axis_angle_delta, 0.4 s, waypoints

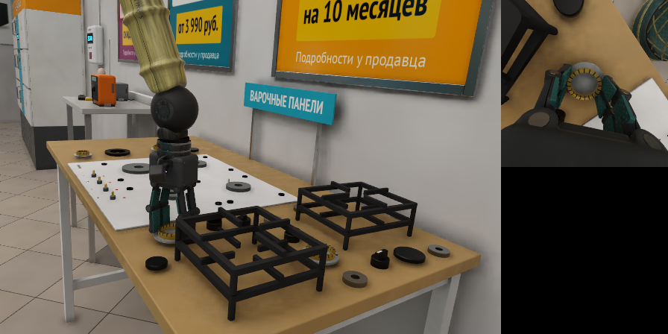R 621 -415 31, 0 0 -100, -42 91 0, 53. Base. Camera 298 -1084 344, 59 77 -24, 81 -59 7

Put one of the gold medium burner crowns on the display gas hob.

position: 2.6 1.8 4.0; rotation: -0.76 -0.55 -0.35 0.2; gripper: 4.3
